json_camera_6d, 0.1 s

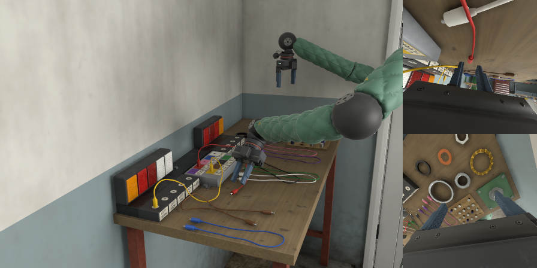R 429 -257 1962, 3 95 30, 74 -22 63, 110. L 131 161 1362, -42 85 -32, 78 16 -60, 28. Camera 604, -3 -95 -30
{"right": {"position": [0.429, -0.257, 1.962], "rotation": [-0.672, -0.198, 0.713, 0.740, -0.223, 0.635], "gripper": 0.110}, "left": {"position": [0.131, 0.161, 1.362], "rotation": [0.457, 0.501, 0.735, 0.785, 0.162, -0.598], "gripper": 0.028}}

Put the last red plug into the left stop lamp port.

{"right": {"position": [0.429, -0.257, 1.962], "rotation": [-0.672, -0.197, 0.714, 0.739, -0.224, 0.635], "gripper": 0.110}, "left": {"position": [0.120, 0.182, 1.356], "rotation": [0.458, 0.501, 0.735, 0.784, 0.162, -0.599], "gripper": 0.028}}
